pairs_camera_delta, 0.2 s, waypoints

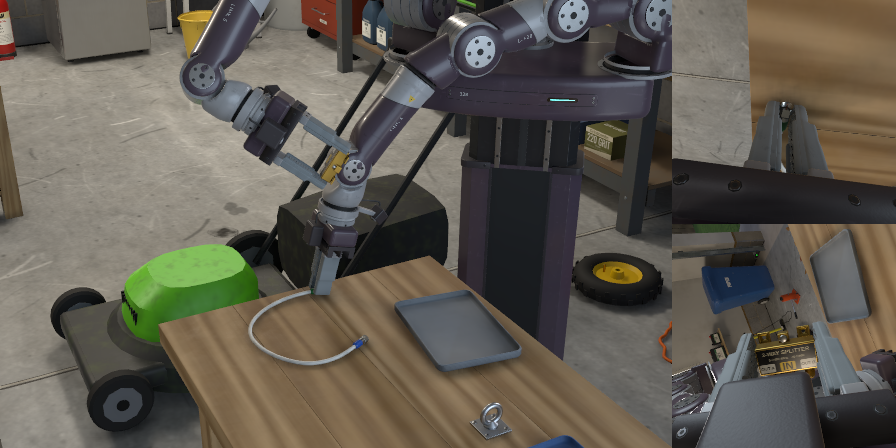R -8 -90 1398, 84 54 7, -53 78 34, 54. L -27 105 1629, -22 92 34, 37 40 -84, 12. Camera 818, -2 -90 -43

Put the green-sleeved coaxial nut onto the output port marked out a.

R: position x=+0 y=+0 z=+0 rotation rx=+0.0 ry=-0.1 rz=+0.2 grip=-10 | L: position x=+2 y=-21 z=-15 rotation rx=-0.3 ry=+0.2 rz=+0.3 grip=-12
